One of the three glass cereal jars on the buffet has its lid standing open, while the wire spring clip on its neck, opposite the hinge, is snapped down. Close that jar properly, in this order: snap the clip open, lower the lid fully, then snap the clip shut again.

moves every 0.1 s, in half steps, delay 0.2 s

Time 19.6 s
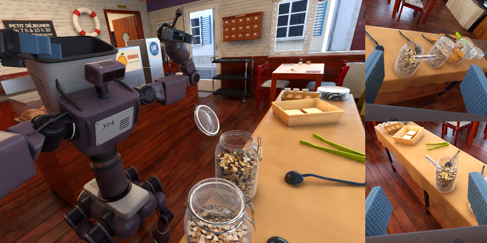C525 R422501371591522534538487408094e358555301 L498502476547518413417476450094e507561560

hold
R506508497e494506499 L506510497e507508491
R511528493502500502500e485520496 L511528493502500502500e525524479
R513546490502500504500e485534492 L513546490502500504500e544542464
R511552493e493538491 L509550493e549546459
R496536502e497528492 L496536501e544536464
R481518512498500496500e494516497 L481516512498500496500e533518472
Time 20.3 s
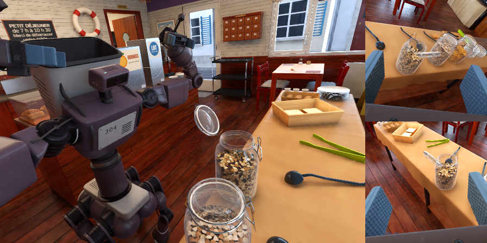C525 R425510369591523535538489408094e356561299 L501511474546521414417475450094e514569554

R483504510498500496500e492502501 L483502510498500496500e518504484
R493500505
L496496502
R498500502 L498500502
hold
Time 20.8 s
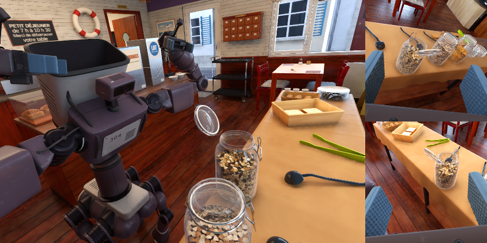C525 R422511372591522534538486408094e355562299 L497511476547518413417476450094e518570550

R505504495 L507506495
R507516491 L515512492
R518534480 L534526482500500500496
R536560463 L564546466
R547576454 L583556457500500500494
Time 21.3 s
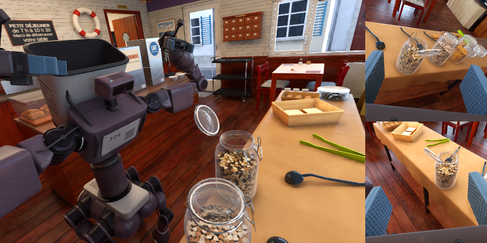C525 R425515368591522534538487408094e357567298 L502515473547519414417476450094e519574550

R547580454500502500500 L585562457
R549580455500504502500 L585562457500500500497
R555580457501504506500 L587564457500500500500
R563580460501506510500 L587564455500500500497
R572574467500512516500 L587564453
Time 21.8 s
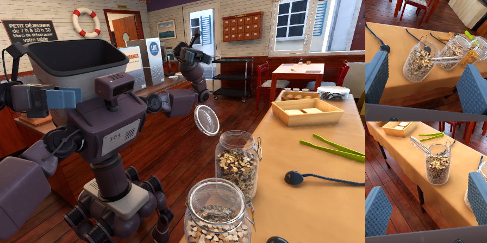C525 R436534358591523533537488408094e365591296 L522528463546519413417476450085e520592547

R580564476501516520500 L584562451502498500497
R583550485501518524500 L584562449506498503500
R582538496502520528500 L579560443509496505496
R567524502501518526500e496376497 L565550443511496507500
R551510508501516522500e506388499 L548538450513496506500
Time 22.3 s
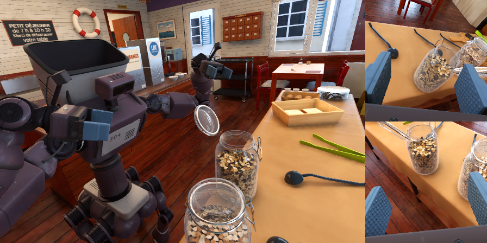C525 R457550352589542521525495403094e363584296 L544545448547523415418477448075e520601545

R539504507502514518500e528422498 L536530451515496506500
R537500507502514518500e562454494 L532526450517494508496
R541500509502516518500e599486489 L525522446521494509500
R544496513501516520500e618494491 L519516445524494511500
R540496515501514520500e611488500 L512512448524492511500
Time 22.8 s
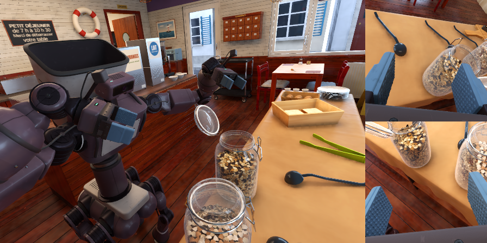C525 R467551354583554511514499401094e374567295 L552552436548537421421479442071e524587543

R536492514500514518500 L505506457522492511500e527432460
R534494514500514518500 L499502464522492511500e539476441
R536496516502514518500 L497502462522494511495e548504419
R545496518503516522500 L494502450524492515500e555510392
R549498522503518526500 L488504439529492521491
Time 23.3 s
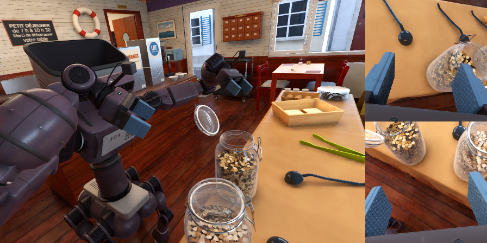C525 R476550357574567502502501400094e398563296 L554555425548556433427484434071e532574530

R556500525504520530500 L489506429528494527500
R556504527506520531500 L493512426526498531488
R556506529506520530500e576456541 L496516424518500534500
R556508529506520530500e555442539 L501518425513502537500
R554510529508520529500e546436541 L503520429507504537500
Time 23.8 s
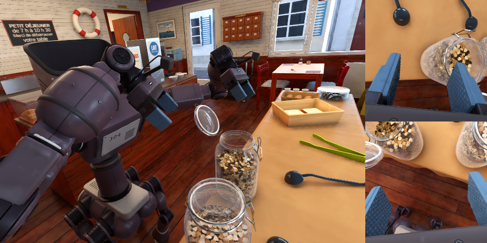C525 R491551364552585493482503402094e421554305 L551557406532581450433482428059e542573500

R554514531510520529500e548450542 L508522433503504538495
R553520534512520529500e548460544 L510526434499506538500
R553522534514518528500e552474546 L512524436495506539500
R551524536513518527500e556488545 L511524440491506539500
R551528536513518527500e556496545 L511524444491506537496
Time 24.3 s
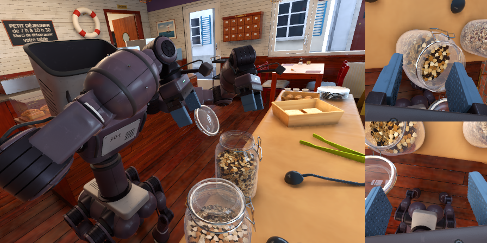C525 R505555372528596496464506407094e434542316 L553563389500587451439461431054e543576481

R553532534516518528500e556502547 L515528444489506538500
R553530536516518528500e555504549 L515522446487506538500
R552534542515518526500e551496554 L512520450486504536500
R556542545515518524500e552500558 L514524452486504536497
R554548544512514519500 L514522454488504534500
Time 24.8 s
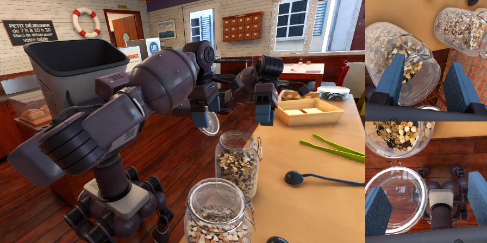C525 R516562380507600505449507414094e448542328 L556568377473578444451439438050e542583468

R544548543508508513500 L511518460490506530500
R531540534503504506500 L506512469491504521500
R519530524 L505508479494502515500
R508516513 L505504491497500506500
R502506504500500500500 L501502496
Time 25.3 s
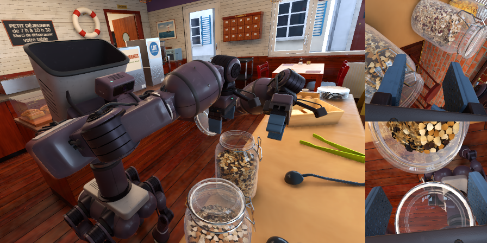C525 R527573389497599510442507419094e458546338 L559572368454565440465424445047e539586459

R500500500
hold
L500500500500500500460
R498512500 L496504501500500500460
R496528501500504500500 L490510501500500500460
R490540503 L486518502
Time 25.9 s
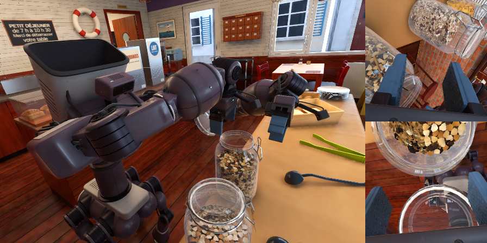C525 R527574389497599510442507419094e458547338 L559572367453564439465423446047e539586459

R489538505 L486520500
R491532507 L486514504500502500466
R496528502 L485508506
R504522498 L485506510500500500500
R511514493 L485506508
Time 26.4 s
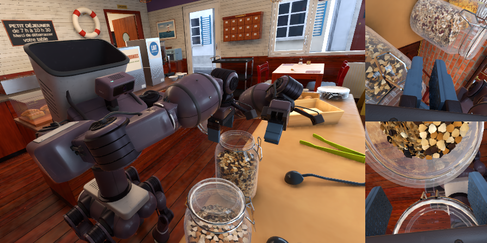C525 R525583390497599510441507420094e458551336 L555576368453564440465424446004e539590461

R513506492 L485502510
R511500493 L481500512
R507500495 L478500515
R510498497 L470502514
L466502514500504502500
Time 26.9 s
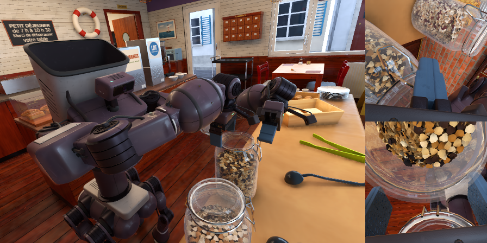C525 R527585389496599510440506420094e458552336 L552576371454564439466424446000e540593465

R512500496 L462504515502506504500
R511496495 L458508515503510506500
R498484502 L471508512503508506500
R488462502 L481508512503508506500
R481442490499498496500 L485510510
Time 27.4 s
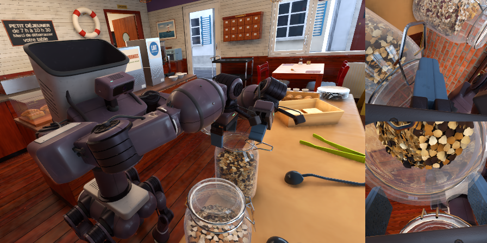C525 R527585388496599511440506420094e459552336 L546577374451564441465423446000e540596469

R470434470495492491500 L491502505506502499500
R457436451490482483500 L494484503511496491540
R448442440485474474500 L491454507513498476540
R442450437482470468500 L486422518513504458540
R438458437480470466500 L475422527512518448540
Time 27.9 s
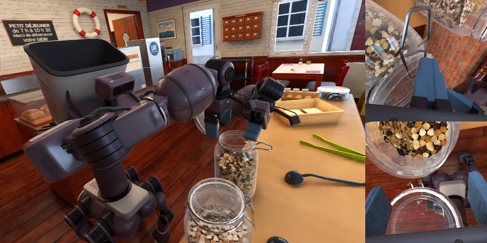C525 R520571382504600506448507415094e449544328 L543576376452568444463427443000e541592469

R435464436480470468500 L466444533507534447536e507430509
R433468432480476470500e403486434 L460468533504544449500e507440521
R427468433482482472500e395488439 L458472536502548451500e506434533
R415466436487494475500e390488445 L454468536502550449500e503424540
R410470439490504481500 L454466536502550449500e498430534
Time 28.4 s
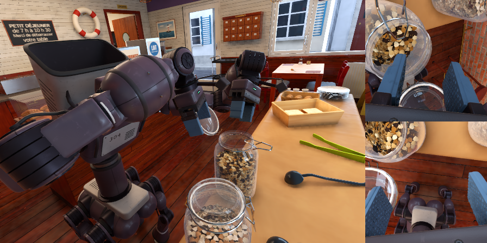C525 R504561366531595493471502404094e426540311 L536562383475587457424455453048e543574472

R414478444494510485500 L456472534502550451500e496434533
R423484451496514488500 L460472533502550451500e494440529
R437488462497514492500 L458470534502550451500e493446527
R452488472498510496500 L456466532502550451500e491446527
R472494483500506498500 L456470532502550451500e491450525
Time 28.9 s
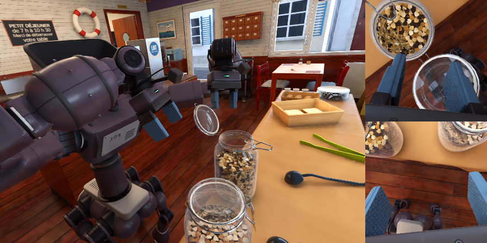C525 R483555352545588485467500406094e401539303 L525554392499593464400495493048e542557481

L458470532502550451500
R498500498 L450480535500544456500
L444492537499538462500
L446510533501526476500
L459518523500512488500
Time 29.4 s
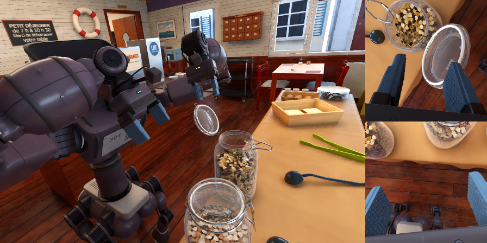C525 R477553350546587483463500407094e396539302 L511548402523588459414538535048e540549486

L475518513
L491510505
hold
hold
hold
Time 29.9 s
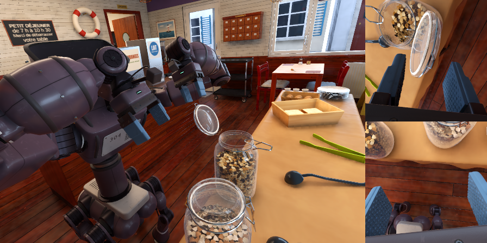C525 R478553350545587482463500407094e397539302 L505551405526587458419543539048e540549487

hold
L500502500
L504514499500504500500
L508528499500508500500
L515542490500506502500
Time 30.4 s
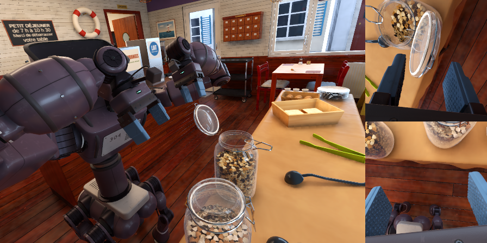C525 R478553350545587482463500407094e397539302 L505551405525587458419543539048e540549488

L518546480501504504500
L521532473504504512500
L527510474505506522500
L537490473504508532500
L543484470507510537500
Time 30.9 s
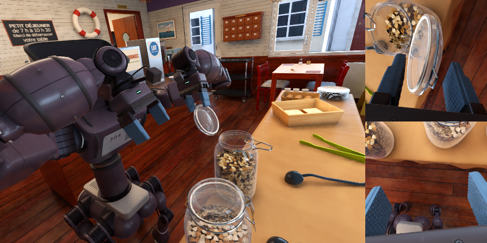C525 R478553350545587483463500407094e397539302 L510560401518589458419538544048e542556488

L550488465511512539500
L554496463515514536500
L554504463520514530500
L550508465523512523509e493488448
L544514464527510521500e489472449
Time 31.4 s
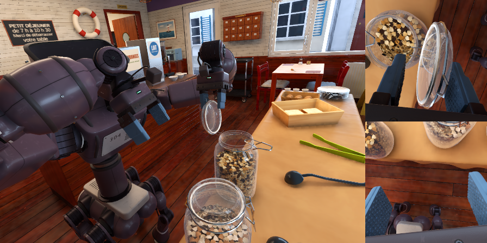C525 R478554350545587482463500407094e397539302 L521557393486593467417507555048e543560479

L538516465527510519521e487466449
L532526470524508517500e490476453
L531534478522506513521e491482463
L527540487519504510500e492486471
L519540490519504508506e491486475
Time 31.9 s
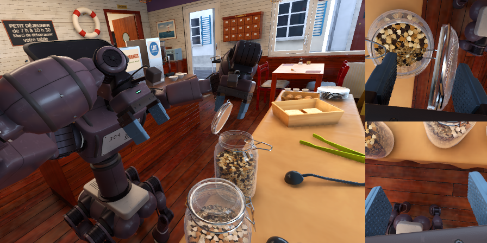C525 R478554349545587483463500407094e397539302 L531562384467594490423479560076e540555467

L515542492517504506500e493488475
L513542494517504506500e493492479
L512538496513502504500e494494485
L510528497508500501500e495492489
L511514495504500498500e495490489
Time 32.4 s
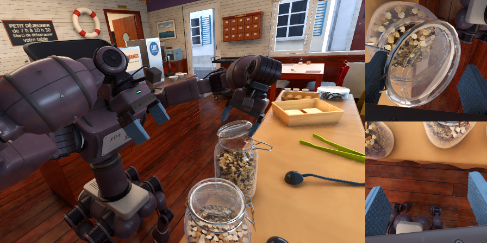C525 R478554349545587483463500407094e396539302 L536573382461592507427464558087e538552461

L515506490e494490485
L519492488e493490481
L519476488500500500500e487476479
L515462490e483464480
L513458490e483466480
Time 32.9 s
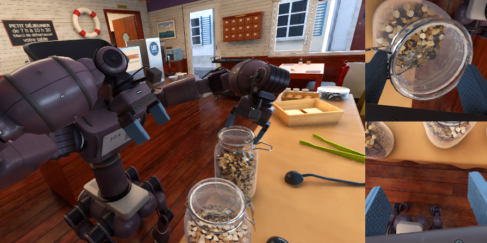C525 R478554349545587483463500407094e396539302 L540574380461592509427464557086e536549457

L511468493e488476483
L509478495e491482489
Le494488497
hold
hold
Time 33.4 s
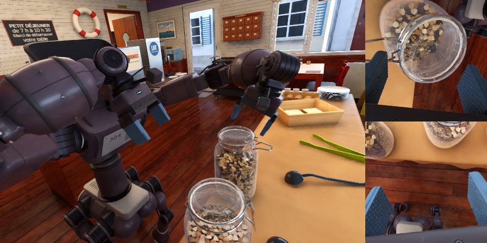C525 R478553350545587482463500407094e397539302 L542565378461592509427464558086e533542454

L502504500
hold
hold
hold
L498498500
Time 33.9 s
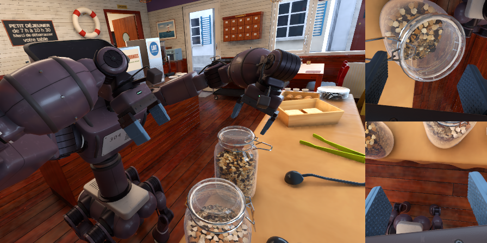C525 R478553350545587482463500407094e396539302 L542565378461592509427464558086e533542454

L500498500
hold
hold
hold
hold
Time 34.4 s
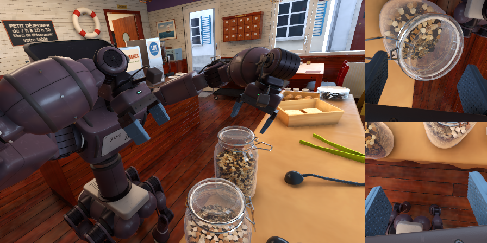C525 R478553350545587482463500407094e396539302 L542565378461592509427464558086e533542454

L505506495502484500460
L511510493504468499460
L521514489506448501460
L527518487506436501460
L528520484508430499460
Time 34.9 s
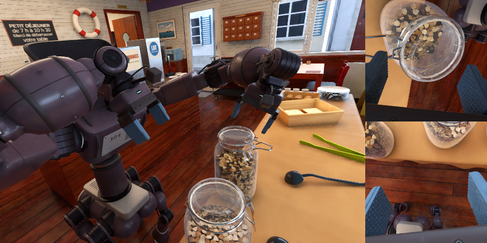C525 R478553350545587482463500407094e396539302 L543566377461592505419463546077e533543455

L528520486508428499460
L528518484508428499460
L530520486508428499500e502494516
L530520484508428499500
L530518486508428499500
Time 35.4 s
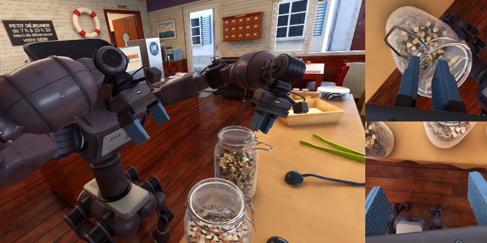C525 R478553350546587482463500407094e396539302 L550571373463592487408461489005e535544458

L530520486508428501500
L530524486508430501500
L526530485506436499500
L518534486506448499500
L508534487504468499500
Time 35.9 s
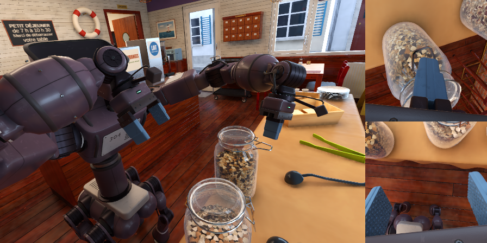C525 R478554350545587483463500407094e396539302 L559577369476593473436464431000e535543460

L500532488504488501500
L497532492509502505500
L496532497517506508500
L496536502524508511500
L493538505528508515500
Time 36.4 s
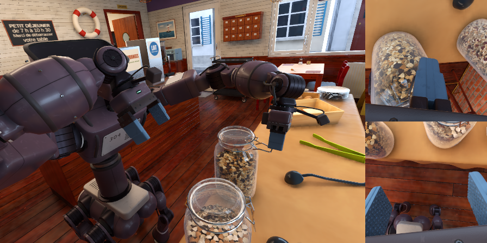C525 R478553350545587482463500407094e396539302 L559584367478594476446467422000e535546456

L489536507528508517500
L485532510528506515500
L483526510524506511500
L485522512519504510500
L487520510513502506500
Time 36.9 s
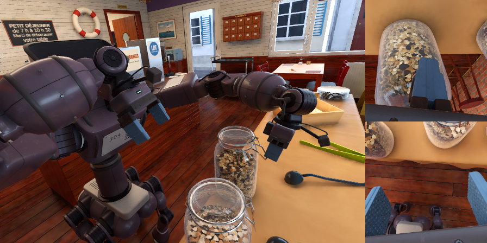C525 R478553350545587482463500407094e396539302 L557593368466594500445480419000e531552444

L487522508508502503500
L489528507
L493530505
L493538505e509506511
L493542505
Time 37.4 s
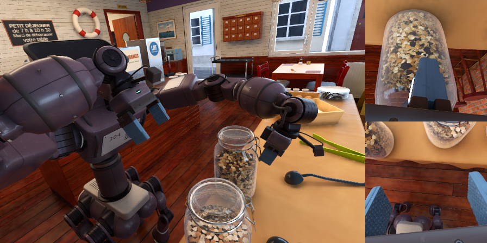C525 R477553350545587482463500407094e396538302 L554596370462592508444484419000e531554443

L498508502
L494500503
hold
hold
hold
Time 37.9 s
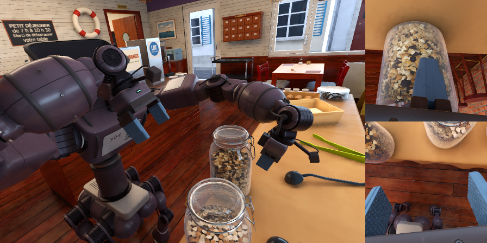C525 R477553350546587482463500407094e396539302 L553601371463592508444484419000e532554445

L500498500
hold
L504490498
L512468496
L516432496499500496500
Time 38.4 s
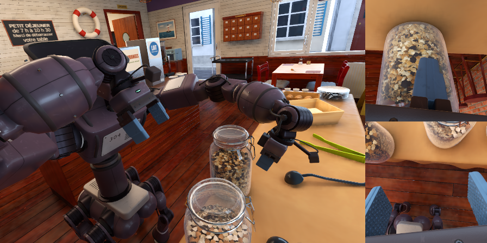C525 R477553350546587482463500407094e396539302 L553602371463592508444484419000e532555444

L516402498495502491500
L509396505487504477540
L500406512479506464540
L488412520474508455540
L483404522469510447540e497410605
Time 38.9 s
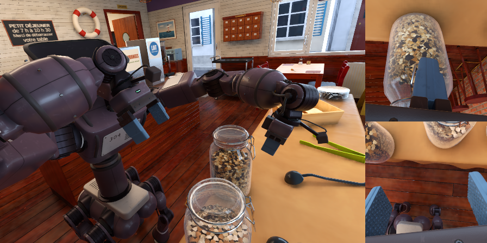C525 R477553350546587483463500407094e396539302 L556583371472596504441486421000e531542449

L479396525467512444540
L479398525467512446540
L482410520470510451540
L488430514477508463540
L489446509484506472539
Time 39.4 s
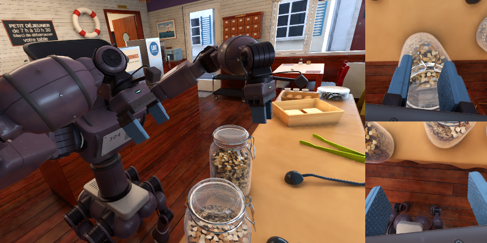C525 R477553350545587482463500407094e396539302 L551556377520595474429496430055e529524474

L493468507490504485500
hold
L502502500500500500500
hold
hold
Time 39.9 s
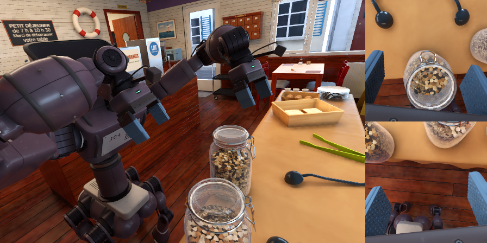C525 R478553350545587482463500407094e396539302 L549549379531589466427499432094e528521480

hold
hold
L502504500
hold
hold
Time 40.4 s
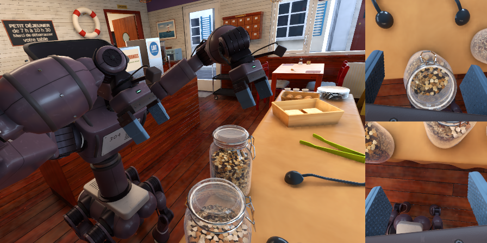C525 R477553350545587482463500407094e396539302 L549549379531589466427500432094e528521480

hold
hold
hold
hold
hold
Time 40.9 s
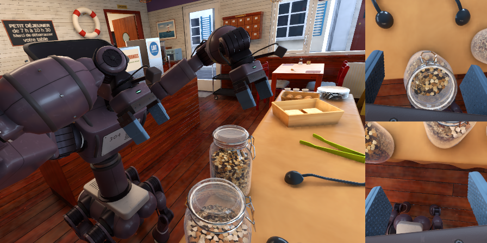C525 R478553350545587482463500407094e396539302 L550549379531589466427500432094e528521480

hold
hold
hold
hold
hold
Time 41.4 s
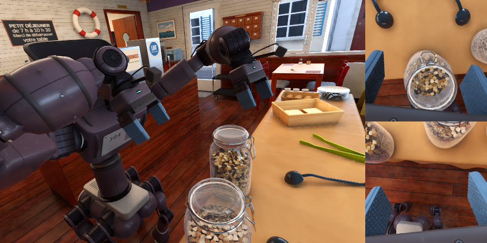C525 R478553350545587482463500407094e396539302 L550549379531589466427500432094e528521480

hold
hold
hold
hold
hold
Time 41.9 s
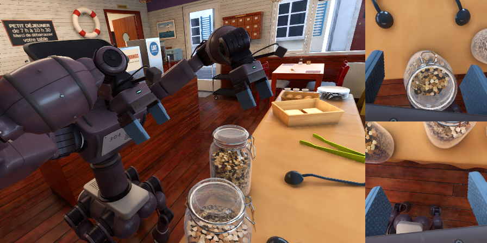C525 R478553350545587482463500407094e396539302 L550549379531589466427500432094e528521480

done
